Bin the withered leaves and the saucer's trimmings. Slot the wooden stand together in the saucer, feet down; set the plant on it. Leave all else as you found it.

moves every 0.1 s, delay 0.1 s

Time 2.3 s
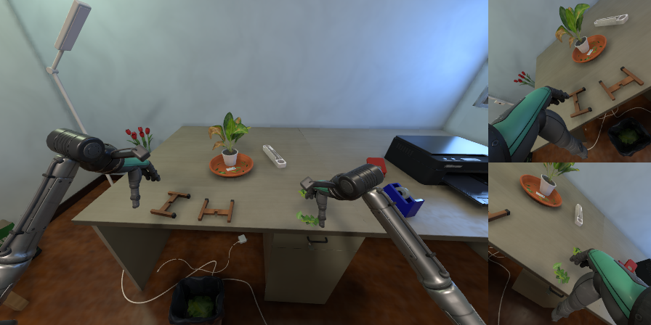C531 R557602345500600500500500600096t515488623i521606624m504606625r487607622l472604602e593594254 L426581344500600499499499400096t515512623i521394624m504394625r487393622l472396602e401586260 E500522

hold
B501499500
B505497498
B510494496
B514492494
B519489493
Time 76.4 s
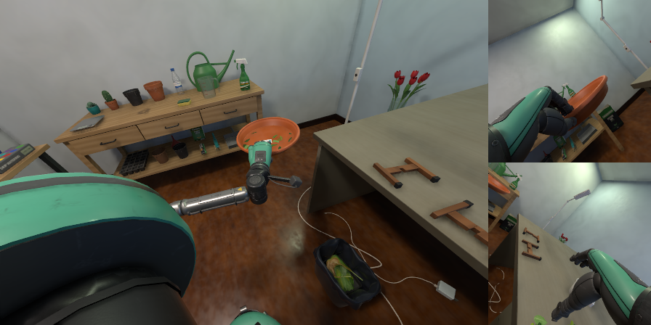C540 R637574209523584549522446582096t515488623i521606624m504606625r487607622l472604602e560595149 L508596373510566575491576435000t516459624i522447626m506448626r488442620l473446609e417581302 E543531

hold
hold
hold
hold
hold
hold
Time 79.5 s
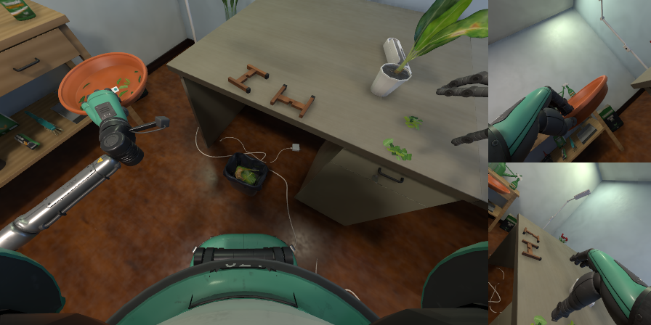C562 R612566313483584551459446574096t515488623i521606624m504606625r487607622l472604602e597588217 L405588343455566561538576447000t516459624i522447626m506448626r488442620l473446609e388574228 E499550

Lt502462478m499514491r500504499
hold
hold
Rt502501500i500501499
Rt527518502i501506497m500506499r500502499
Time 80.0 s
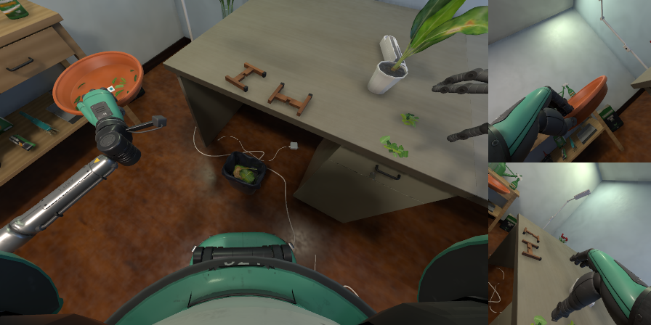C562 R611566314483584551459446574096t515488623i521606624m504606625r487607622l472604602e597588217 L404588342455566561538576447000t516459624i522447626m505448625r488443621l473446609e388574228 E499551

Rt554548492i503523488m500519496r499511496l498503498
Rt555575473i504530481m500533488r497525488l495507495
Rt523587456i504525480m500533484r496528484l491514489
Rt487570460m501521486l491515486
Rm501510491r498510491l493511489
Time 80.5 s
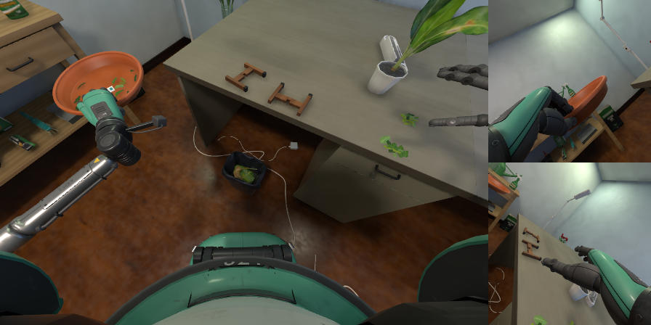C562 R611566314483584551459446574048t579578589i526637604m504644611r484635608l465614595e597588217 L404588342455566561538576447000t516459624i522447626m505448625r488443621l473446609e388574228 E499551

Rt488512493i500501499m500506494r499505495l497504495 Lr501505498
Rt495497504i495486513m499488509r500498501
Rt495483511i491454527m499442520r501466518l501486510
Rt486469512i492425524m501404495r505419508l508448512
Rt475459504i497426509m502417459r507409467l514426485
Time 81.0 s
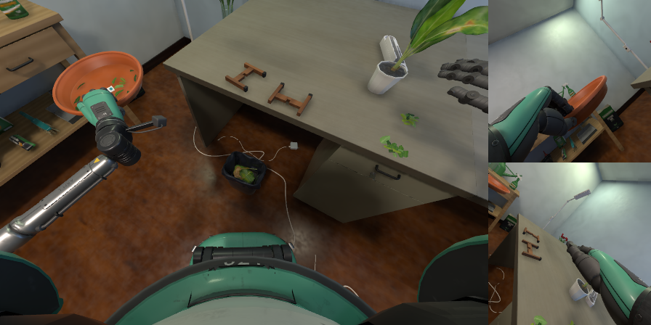C562 R611566314483584551459446574004t555590585i519609622m504608625r484617616l462609599e597588217 L404588342455566561538576447000t516459624i522447626m505448625r488443620l473446609e388574228 E499551

Rt471462494i500455498m501457455r505442447l513441457
Rr502483459l511477461
Rt490488497m501498493
Rt493497497i500498499m501500495l501500494
R495501501t497498499l500501496 L504503499500501500500
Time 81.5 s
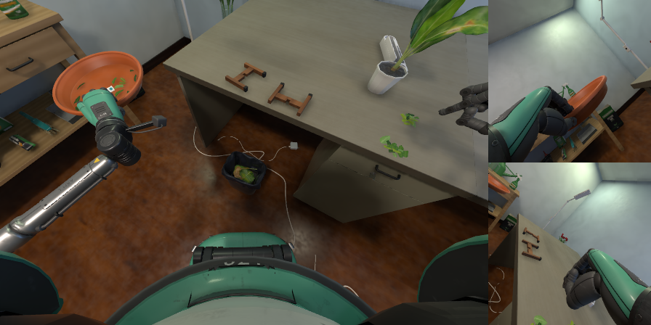C562 R611566314483584551459446574000t525546582i517550625m506543578r490540567l478538563e597588217 L404588342455566561538576447000t516459624i522447626m505448625r488443620l473446609e388574228 E499551

R483505505498499501500t497498499 L513511498500505501500
R469509511497497502500i500501500 L523521496499510501500
R455513516496496503500i500502501 L532530494499513501500
R446516519495496503500i500502501 L537535494498515501500
R442517520495496503500 L539536494498516502500e504505496
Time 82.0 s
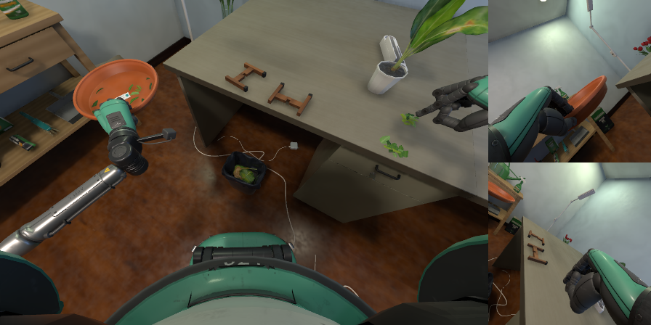C562 R596571319478586546458449575000t521543581i518547624m507544575r490540566l478539560e594589218 L415598341464566565529575440000t516459624i522447626m505448625r488443620l473446609e390576225 E499551

R441517520495495503500 L539536493498516502500e504505498
R441517520495495503500 L539536493499516501500
R441517520495496503500e493506518 L539536494499517500500
R441517520495496504500e490507522 L539536494499517500500
R441518520495495504500e489506524 L538536493499517501500
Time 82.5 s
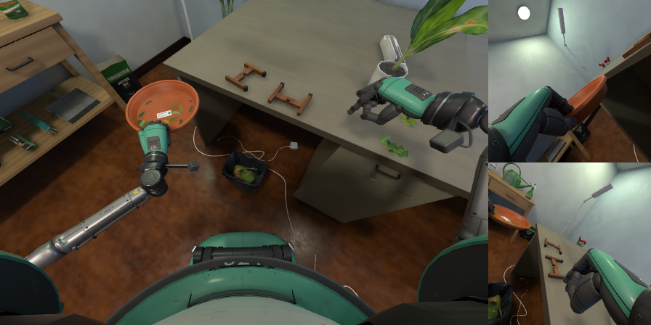C562 R565580329470589535454454576000t521544581i518548625m507544575r490540566l478539560e591592226 L437618338483568571508573432000t516459624i522447626m505448625r488443620l473446609e394580225 E499551

R442519521495495503500e486506526 L538536493499517501500
R442519521495496503500e481507527 L537536493500518500500
R443521520496496504500e477508526 L536536493500518500500
R443523520497496504500e474508524 L533533494500516500500
R444525520497496504500e472507523 L527526495500513500500
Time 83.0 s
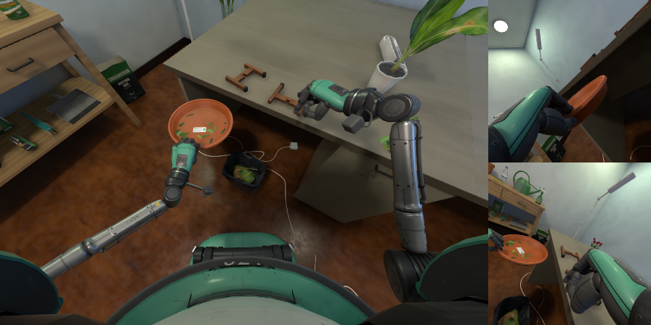C562 R533591339462589524450458576000t521544581i518548625m507544575r490540566l478539560e582595240 L457638335505569572486572432000t516459624i522447626m505448625r488443620l473446609e400586228 E499551

R444526520497496504500e470505521 L518517497500509500500
R445529519498496504500e469504520 L508507498
R445530519499495504500e475500521
R446532519499495504500e485496524
R447532519499496505500e491491528 L500499500501500499500
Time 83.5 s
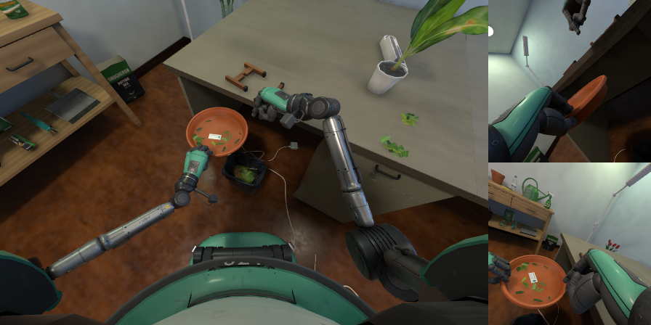C562 R503605349454587516446458573000t521544581i518548625m507544575r490540566l478539560e569596252 L464644333512569571479572434000t516459624i522447626m505448625r488443620l473446609e401587230 E499551

R447533518499497505500e493488532
R447533518499496505500e492483537
R449534518499496504500e486479540
R457535518500497504500e475481533
R470538514e468489520
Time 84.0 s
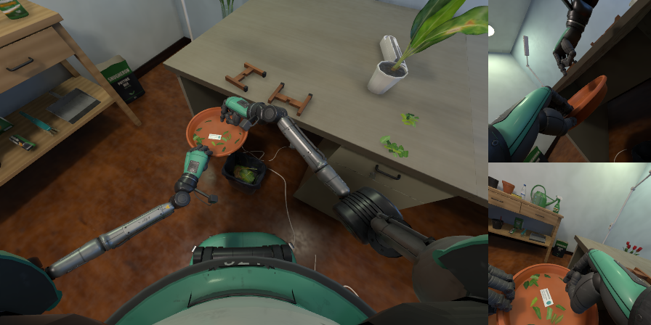C562 R475622358446584510444455569000t521544581i518548625m507544575r490540566l478539560e561587270 L464644333513569571479572434000t516459624i522447626m505448625r488443620l473446609e401587230 E499551

R483538508500500502500
R493533503500500501500
R499524501
R500512500
Lt502463479l499500500
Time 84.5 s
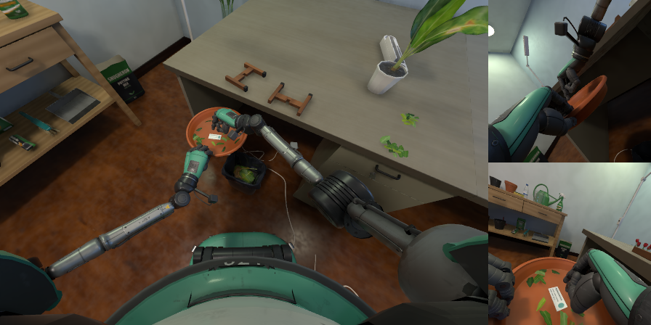C562 R468639361444582509444454569000t521544581i518548625m507544575r490540566l478539560e550585272 L464644333513569571479572434000t516459624i522447626m505448625r488443620l473446609e401587230 E499551

R500500500
hold
hold
R500502500 L500501500
R500509499e497512497 L500507499500500500500e501509498
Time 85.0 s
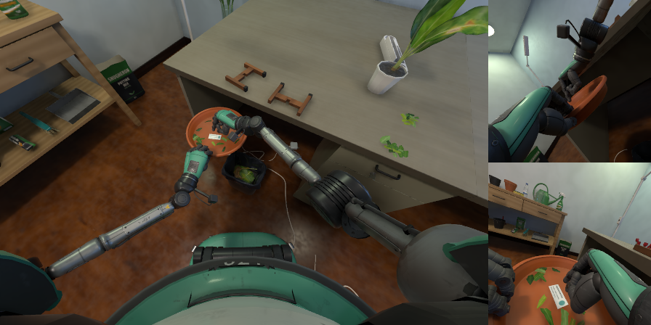C562 R468639361444582509444454569000t521544581i518548625m507544575r490540566l478539560e549585273 L464644333513569571479572434000t516459624i522447626m505448625r488443620l473446609e402587230 E499551

R500518498499500500500e496526495 L500517499e501519496
R500528498e497535495 L500526498e501526496
R500529501e496534497 L500527500e501527498
R500526500e499533498 L501524500e500526499
R500520500e503533498 L501519500t501463479l501501500e498524499
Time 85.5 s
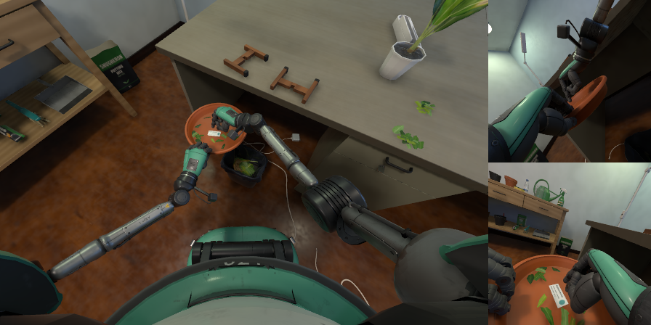C566 R468640354444583508444455570000t521544581i518548625m507544575r490540566l478539560e548588264 L464644327513570571479571433000t516459624i522447626m505448625r488443620l473446609e403586223 E499551

R500518500e504533498 L500518500e498524499
R500517501e504533498 L500517501e497524498
R500511501e506534499 L500511501e496523497
R500501501501500500500e506523499 L500502502502500500500e496515497
L500497501
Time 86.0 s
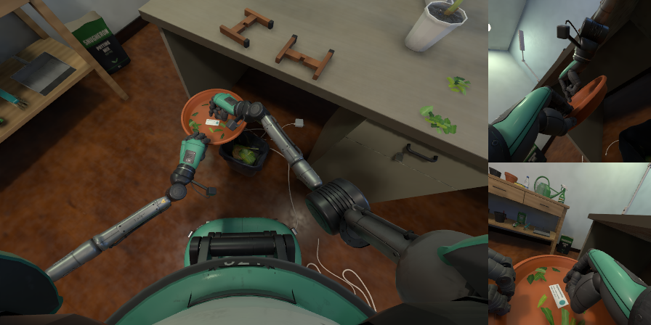C570 R469632348444583509444455569000t521544581i518548625m507544575r490540566l478539560e551590256 L465637320512570571479571433000t516459624i522447626m505448625r488444620l473446609e401583215 E499551

R500495500
hold
hold
hold
hold
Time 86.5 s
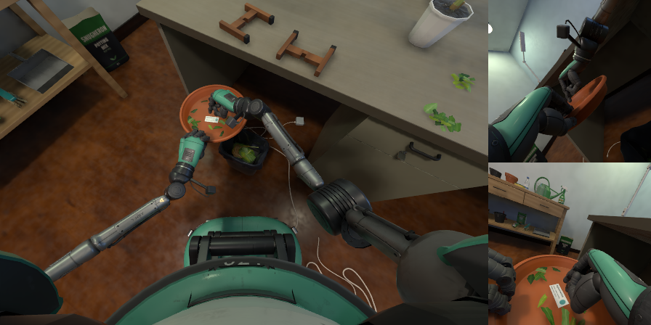C570 R469631348444582509444454569000t521544581i518548625m507544575r490540566l478539560e551590257 L465636321513569571479572434000t516459624i522447626m505448625r488444620l473446609e401583215 E499551

hold
hold
hold
R500500500
hold
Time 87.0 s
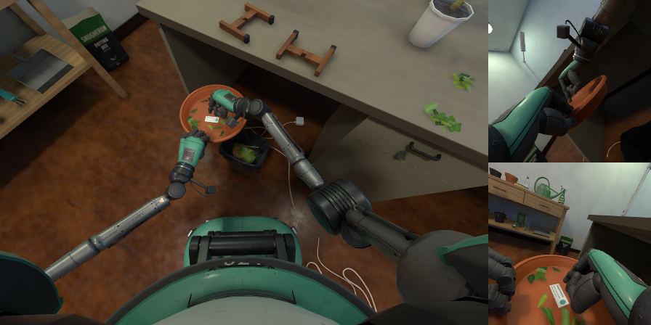C570 R469631348444582509444454569000t521544581i518548625m507544575r490540566l478539560e551590257 L465636321513569571479572434000t516459624i522447626m505448625r488444620l473446609e401583215 E499551

hold
R499507499e502499503 L499498500499500500500
R498515498e503498505 L498497499497500500500
R499518498e500498504 L498498499
R499515499 L499498500
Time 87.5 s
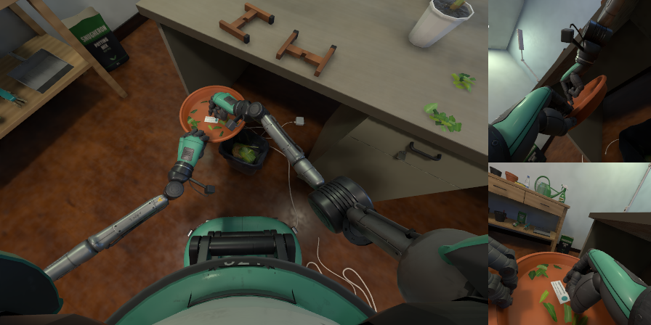C570 R468636348444583509444454569000t521544581i518548625m507544575r490540566l478539560e551589258 L464636321512571569479570432000t516459624i522447626m505448625r488444620l473447609e400582215 E499551

R499513499
R500513499 L500499500
R500512500
R500510500e498498504 Ll502501500
R500507499e501498503
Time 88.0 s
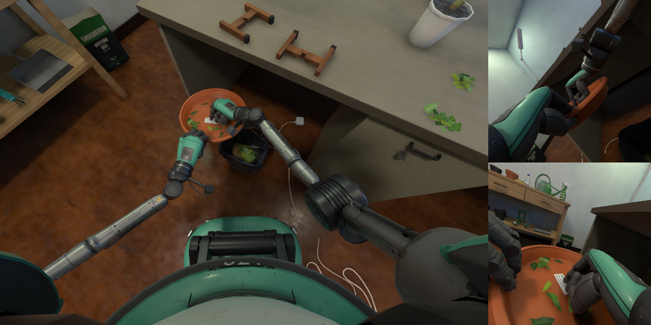C570 R468643348444582509444454569000t521544581i518548625m507544575r490540566l478539560e548588260 L464636321512572569479570431000t516459624i522447626m505448625r488443620l473447609e400582215 E499551

hold
Ri499500500
hold
hold
Ri500499500 Lr501505498l499501499e493495510
Le486490519
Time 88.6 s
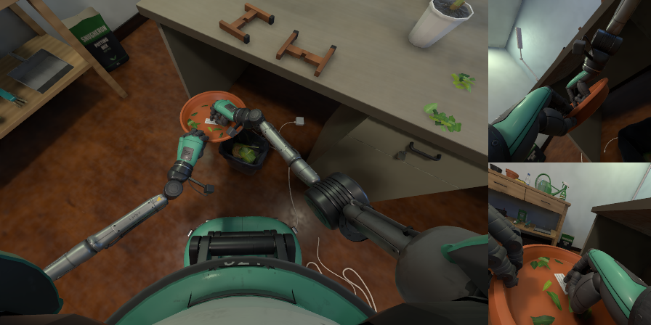C570 R468643348444582509444454569000t521544581i517548625m507544575r490540566l478539560e549588260 L464636321513572568479569431000t516459624i522446626m505448625r488443621l474447609e400582216 E499551

R500500500 Le484488524
Le486488524
Le488488523
Le491488523
L500499499e492488522
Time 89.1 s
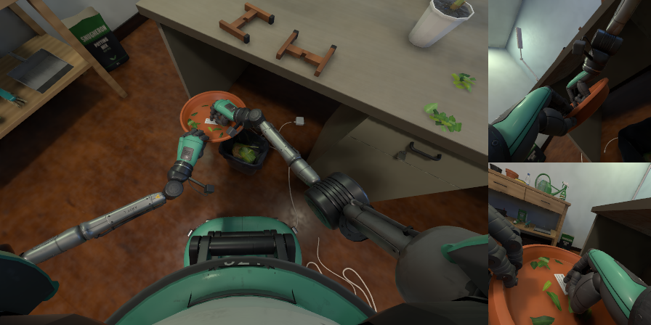C570 R468643348444582509444454569000t521544581i517548625m507544575r490540566l478539560e549588260 L464636321513572569479569431000t516459624i522446626m505448625r489443621l473447608e393575229 E499551

Le493489522
R500500500i500499500 L500498499502500503500e496492517
R500498501500500501500 L502496500503500507500
R501495501500501503500 L504495499504501512500
R501496499500502505500 L506496499505501516500
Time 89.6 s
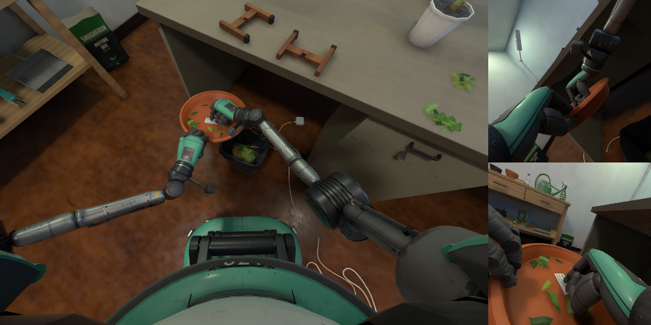C570 R468643348443582510445454569000t521544581i517547624m507544575r490540566l478539560e549588260 L464635321508571570474569432000t516460624i522447626m505448625r489443621l473447608e391572236 E499551

R500497500499502505500e501501498 L506497499505500518500
R500498499499501505500i500501500 L507497499505500519500
R500498500499501506500e501500500 L507498499504500519500
R500498499499502506500 L507498500505500519500t501463480r500506497l501500500
R501498499499502506500i499502501 L506499500505500519500
